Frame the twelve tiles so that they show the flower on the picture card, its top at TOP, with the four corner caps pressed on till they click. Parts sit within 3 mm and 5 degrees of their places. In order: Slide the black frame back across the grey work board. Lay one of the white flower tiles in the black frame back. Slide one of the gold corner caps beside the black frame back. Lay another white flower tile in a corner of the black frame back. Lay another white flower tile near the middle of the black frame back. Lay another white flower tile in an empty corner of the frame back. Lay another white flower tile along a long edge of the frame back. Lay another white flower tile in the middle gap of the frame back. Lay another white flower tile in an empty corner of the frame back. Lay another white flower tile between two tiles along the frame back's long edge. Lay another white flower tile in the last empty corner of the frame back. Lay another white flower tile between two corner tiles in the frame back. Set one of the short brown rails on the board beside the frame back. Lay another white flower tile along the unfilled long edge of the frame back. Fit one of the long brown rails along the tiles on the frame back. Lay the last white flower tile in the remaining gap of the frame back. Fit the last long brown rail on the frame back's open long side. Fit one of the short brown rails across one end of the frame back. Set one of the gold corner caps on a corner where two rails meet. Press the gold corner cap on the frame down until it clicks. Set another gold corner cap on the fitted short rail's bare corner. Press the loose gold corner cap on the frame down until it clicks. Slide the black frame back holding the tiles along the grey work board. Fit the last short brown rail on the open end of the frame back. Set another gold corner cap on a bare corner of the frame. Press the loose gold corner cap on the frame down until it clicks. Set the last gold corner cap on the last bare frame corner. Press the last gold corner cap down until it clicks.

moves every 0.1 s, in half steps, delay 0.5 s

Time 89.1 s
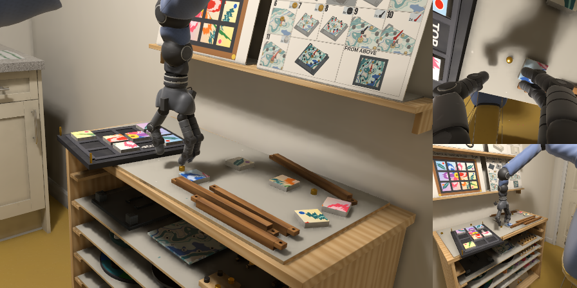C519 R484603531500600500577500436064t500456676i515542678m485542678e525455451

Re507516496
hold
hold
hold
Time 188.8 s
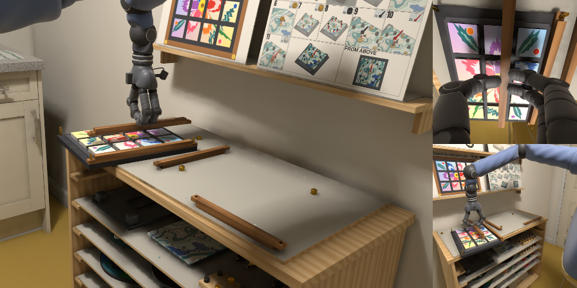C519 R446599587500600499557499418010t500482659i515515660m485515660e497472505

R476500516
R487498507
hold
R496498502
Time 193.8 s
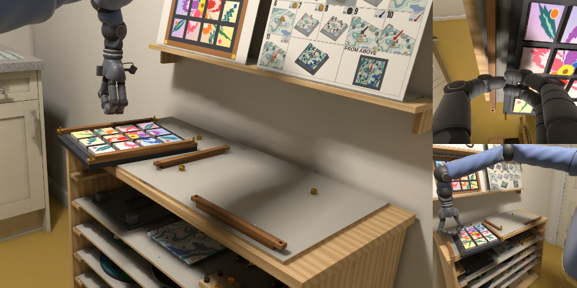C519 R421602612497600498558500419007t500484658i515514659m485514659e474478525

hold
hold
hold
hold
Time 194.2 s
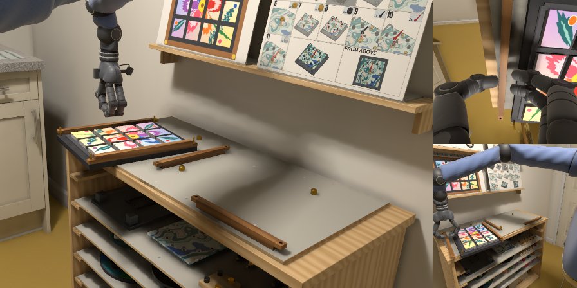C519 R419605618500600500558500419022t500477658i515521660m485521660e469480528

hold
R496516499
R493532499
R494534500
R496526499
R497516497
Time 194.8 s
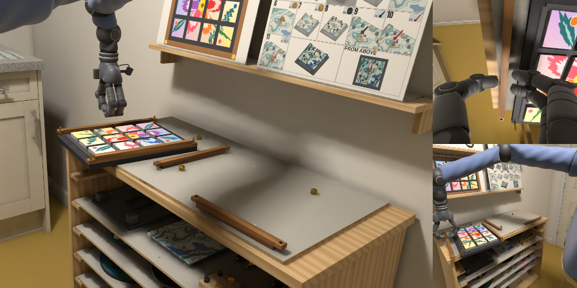C519 R419605618500600500558500419022t500477658i515521660m485521660e469480528

R497508497
hold
hold
R497498500t500505500i500496500m500496500
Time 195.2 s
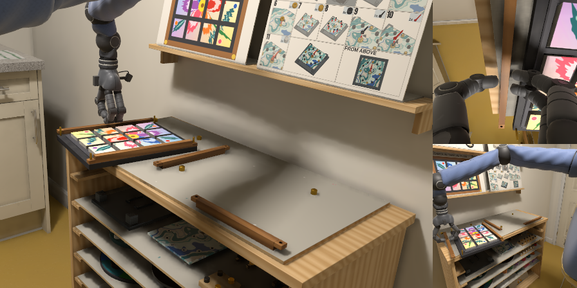C519 R419612618500600500558500419022t500477658i515521660m485521660e468485529

Rt500506500i500495500m500495500
hold
Rt500504500i500495500m500495500
Ri500495500m500495500
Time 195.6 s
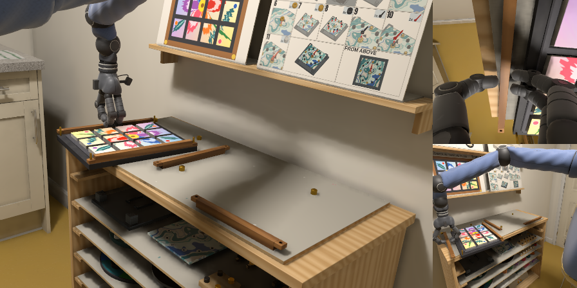C519 R419613618500600500558500419022t500477658i515521660m485521660e469486529

Rt500498500i500499500m500499500
Rt500501498i500498498m500498498
hold
Rt500503499i500497499m500497499
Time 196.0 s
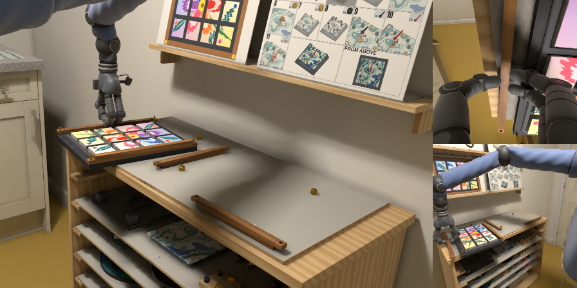C519 R419613618500600500558500419012t500482658i515517660m485517660e468486529

hold
hold
R497496500
hold
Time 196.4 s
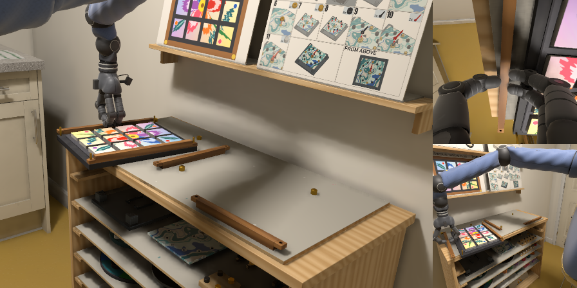C519 R419613618500600500558500419011t500482658i515516659m485515659e469486529

Rt500504498
hold
hold
R500468497t500505497i500496498m500496498
R504438493
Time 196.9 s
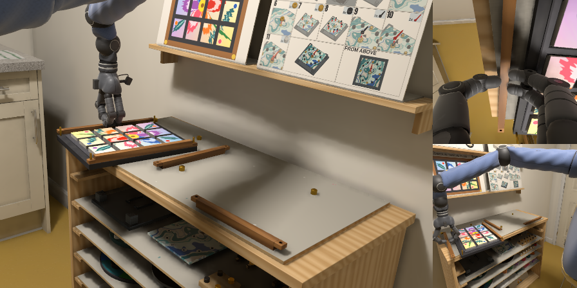C519 R419613618500600500558500419011t500482659i515515660m485515660e468485529

R516424483t500506497i500495498m500495498
R533432468499502499500
R556452446t500507496m500494497
R577474427t500508495i500494497e576472440
R587488420
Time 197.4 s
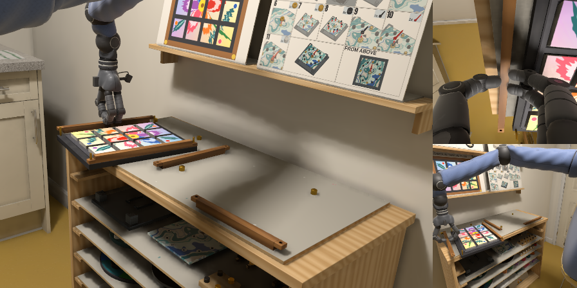C519 R419606617500600500558500419011t500482659i515515660m485515660e470481528

R587494417t500509495i500493497m500493497
R587498417
R585498418t500510494m500492496
R587498417e570490420
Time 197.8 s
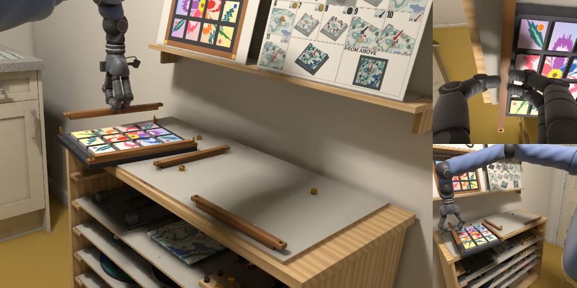C519 R431596606501600500558500418011t500482659i515515660m485515660e482472517

R588496418
R587494420
R585496418
R585498418
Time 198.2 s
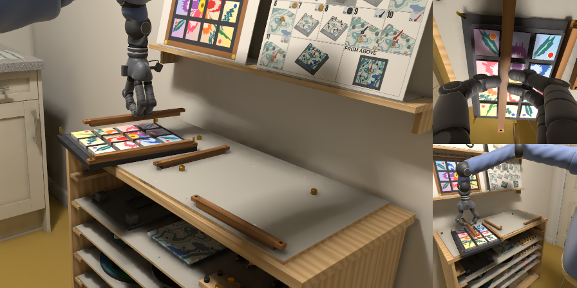C519 R451596588500600500558500418011t500482659i515515660m485515660e501470500

R585498418e551496408
R587496420e547496407
R587496420e544504407
R585502418e541508404
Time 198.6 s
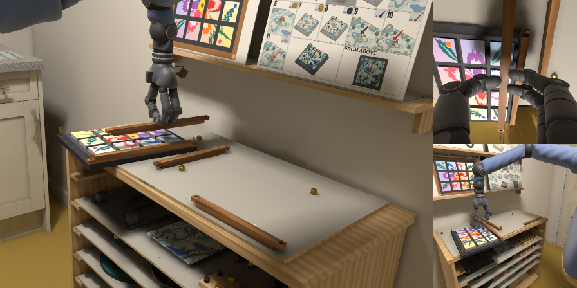C519 R471596569500600500558500418011t500482659i515515660m485515660e516468480

R583510421e536514410
R565538437e529528437
R545562455e523540464
R522564477e514540491
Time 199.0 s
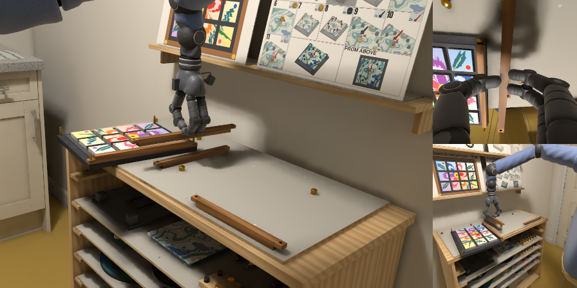C519 R491596551500600500558500418011t500482659i515515660m485515660e527468458

R507552493
R497530500
R496514499t500508496i500494497m500494497e507528498
Rt500503499i500498499m500498499
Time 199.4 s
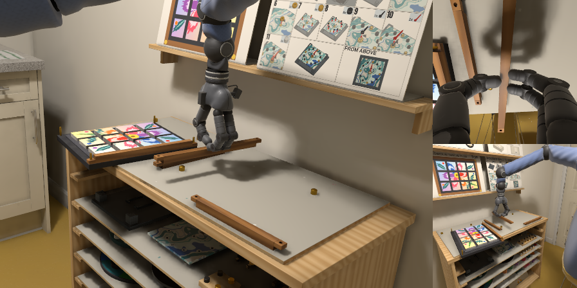C519 R506604537500600500558500418011t500482659i515515660m485515660e534473443

Rt500499500i500501500m500501500
Rt500498500i500502500m500502500
Rt500496500i500504500m500504500
Rt500492500i500508500m500508500
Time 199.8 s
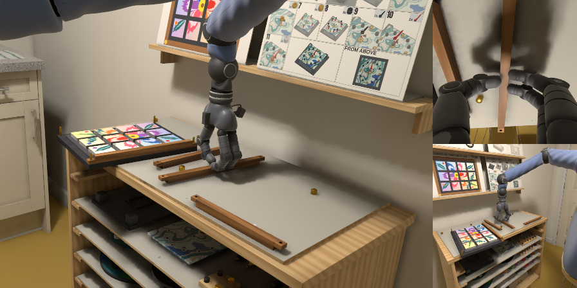C519 R508613536500600499558499418011t500482659i515515660m485515660e535478444

Rt500490500i500511500m500511500
hold
R497498500
hold
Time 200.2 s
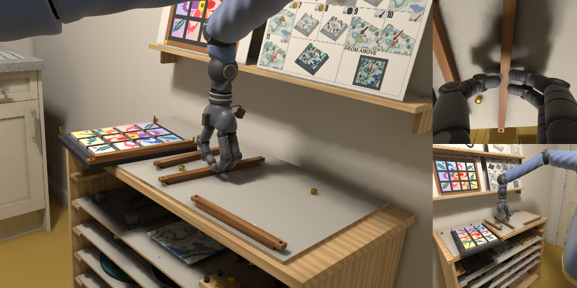C519 R508613536500600499558499418014t500480659i515517660m485516660e535479443

hold
Rt500501500
Rt500498500i500503500m500503500
R497494500t500492503i500511506m500511506
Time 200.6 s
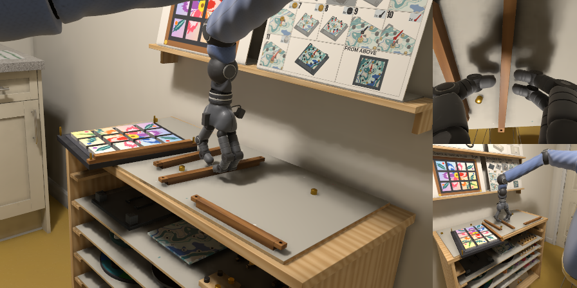C519 R508613536500600499558499418033t500471659i515527660m485527661e535479444

R497490500t500488511i500517516m500517516
Rt500486515
hold
Ri500502503m500502503
Rt500498502
hold
